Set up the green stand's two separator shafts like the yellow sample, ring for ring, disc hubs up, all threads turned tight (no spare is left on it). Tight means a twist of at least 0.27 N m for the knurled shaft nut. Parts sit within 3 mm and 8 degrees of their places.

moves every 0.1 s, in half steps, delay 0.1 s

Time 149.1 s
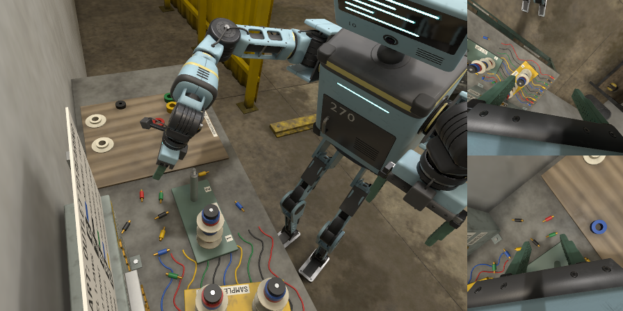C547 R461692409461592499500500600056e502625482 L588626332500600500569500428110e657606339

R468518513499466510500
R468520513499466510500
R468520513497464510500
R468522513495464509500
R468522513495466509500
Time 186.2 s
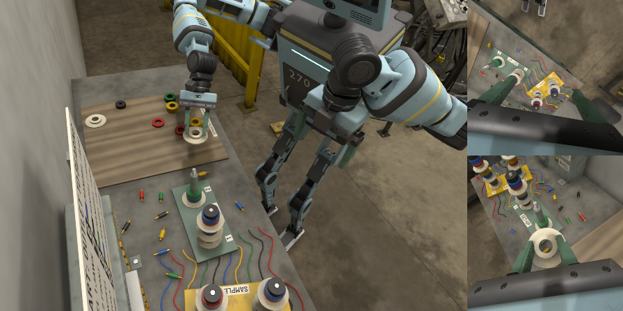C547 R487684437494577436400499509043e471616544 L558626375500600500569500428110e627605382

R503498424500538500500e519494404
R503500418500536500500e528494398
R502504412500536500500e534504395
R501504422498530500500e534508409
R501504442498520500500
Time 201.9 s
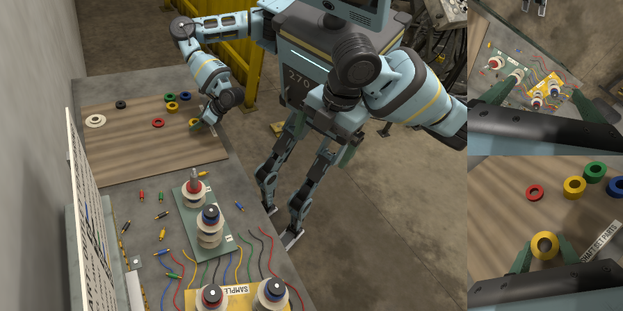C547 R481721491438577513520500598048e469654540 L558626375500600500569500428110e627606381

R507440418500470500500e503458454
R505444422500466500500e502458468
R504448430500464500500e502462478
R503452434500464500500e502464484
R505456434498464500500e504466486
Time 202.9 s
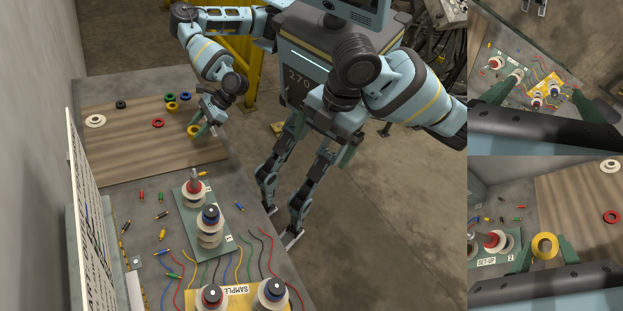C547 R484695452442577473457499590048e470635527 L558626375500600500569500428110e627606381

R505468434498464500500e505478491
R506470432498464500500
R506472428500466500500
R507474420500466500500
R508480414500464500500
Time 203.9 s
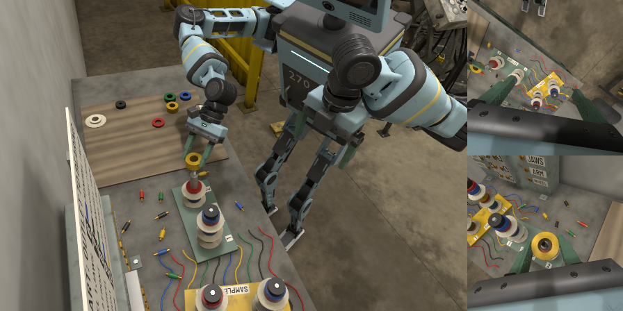C547 R487685410468577445413500549048e476630512 L558626374500600500569500428110e627606381

hold
hold
hold
R498518500498502500500
R498536500
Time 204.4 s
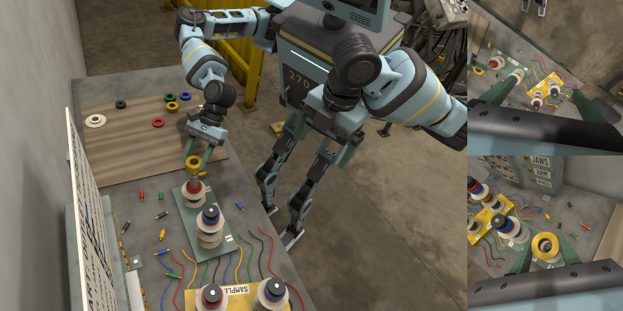C547 R487685409469577444412500548048e477631510 L558626375500600500569500428110e627606381

R500542500
R500542498
R500558500
R498572502e503536492
R498564500e505530493
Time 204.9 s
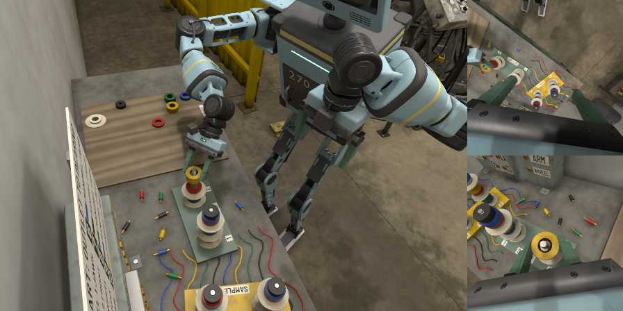C547 R487699408469577443412500548048e477638509 L558626375500600500569500428110e627606381

R498544500
R498522500
hold
hold
R498504500500500500514
hold
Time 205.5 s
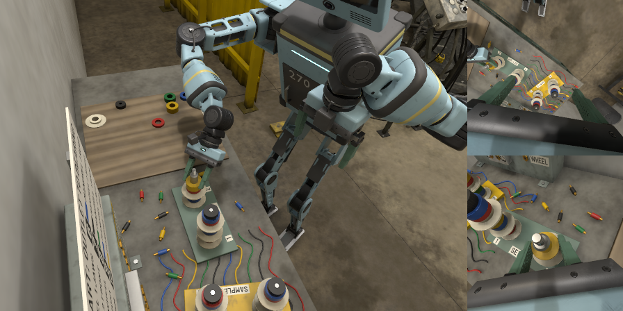C547 R487707408469576443412500548048e477643508 L558626375500600500569500428110e627606381

R500502500
hold
R502496502
R507486511
R509472525
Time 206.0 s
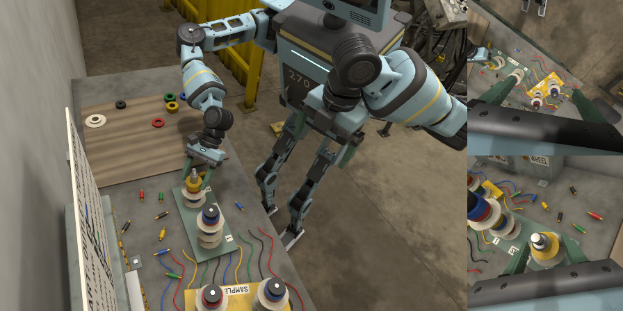C547 R487708409469576443412500548062e477643508 L558626375500600500569500428110e627606381

R507456545500502500500
R497448560
R476452570500502500500e474464568
R453464575500504500500e475468578
R435478575502504500500e476482588
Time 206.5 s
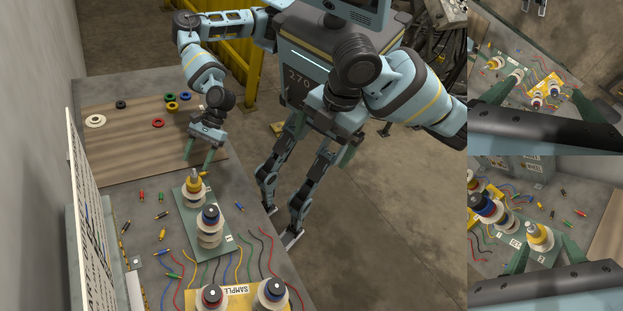C547 R486696422468576444413500549062e472636520 L558626375500600500569500428110e627606381

R424492570502504498500e482494587
R416502565500506498500e486500585
R414508563500506500500e491504579
R414516563502506500500e496508572
R411512558500508502500e501506566
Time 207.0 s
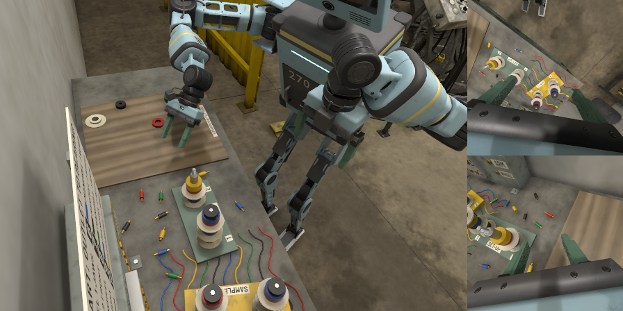C547 R466695441466577446416501554062e467635544 L558627375500600500569500428110e627606381

R411518558500508500500e502508557
R413522559500508500494e504510555
R413522559500508500500e505510549
R411518556500506500500e505506541
R413528559502506500500e506510537
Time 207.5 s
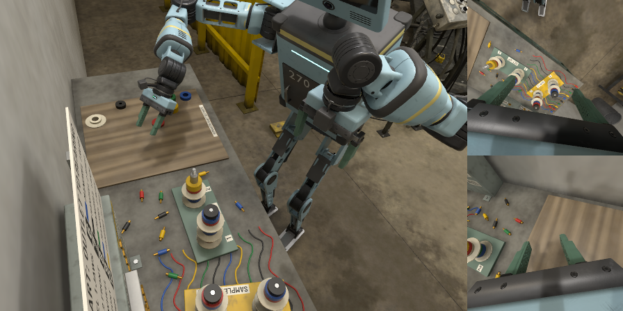C547 R442699457462576448420501560056e468637560 L558626375500600500569500428110e627605382

R411520554500508502500e505508527
R413524557500508500500e504506519
R415526559500506500500
R413522557500506500500
R413526557500506500500
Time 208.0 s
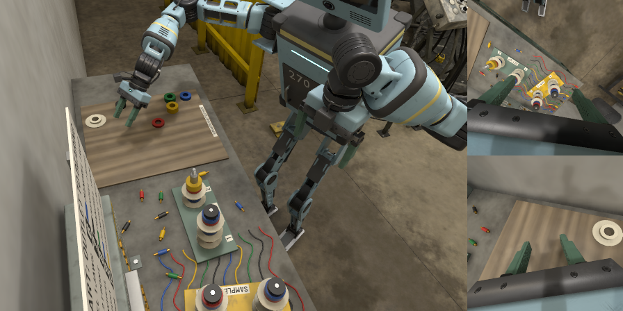C547 R418706473459577451423500564056e470639567 L558626375500600500569500428110e627605381

R413524555500506502500
R415524555500506502500
R417526555500506500500
R421526553
R439520539500502500500
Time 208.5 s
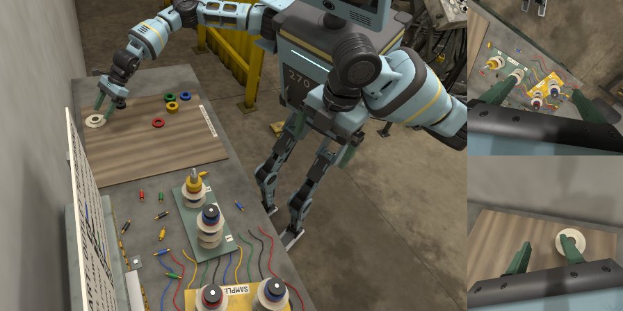C547 R394713489456577453427501569056e469645565 L558626375500600500569500428110e627606381

R461512526
R481506512
hold
hold
hold
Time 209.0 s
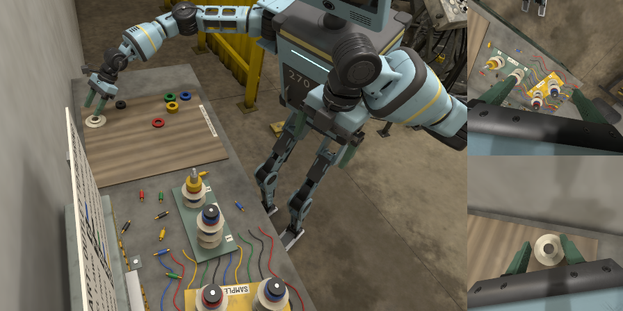C547 R384716496456577453428501569056e469650561 L558626375500600500569500428110e627606381

R500518502
R500536504500502502500
R502544502
R502542500
R500534500
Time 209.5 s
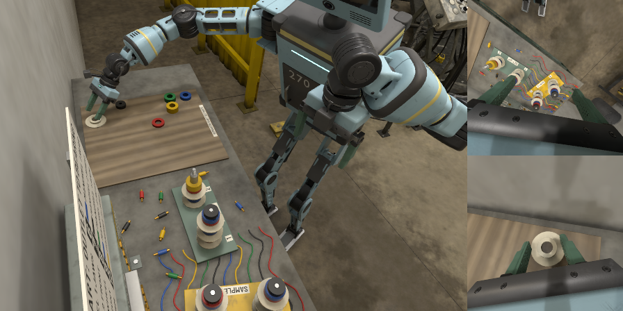C547 R384722496455576454428500570056e469653560 L558626375500600500569500428110e627606381

R500520500
R500508500
hold
hold
hold
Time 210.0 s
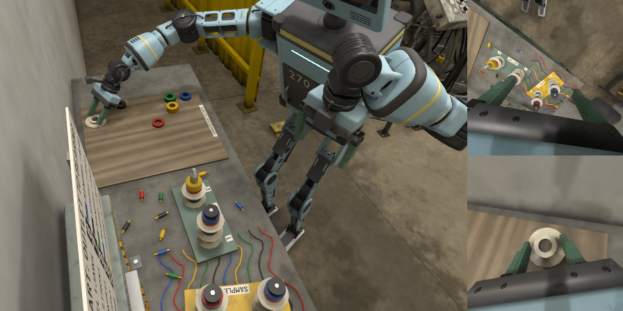C547 R384727496455576454428500570056e470656559 L558626375500600500569500428110e627606381

R500500500500500500460
R500500500500500500460
R500500500500500500460
R500500500500500500460
R500500500500500500490
R500500500500500500490
R500500500500500500490
hold
R507494493
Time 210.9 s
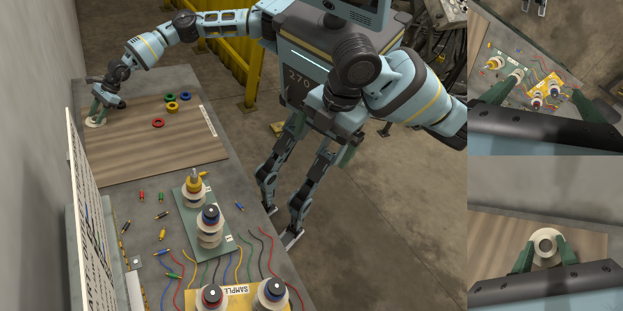C547 R384727496455576454428500570043e470656559 L558626375500600500569500428110e627606381

R518486482e495474506
R538476468502498500500
R560464452
R573458440500498500500
R578456434498496500500
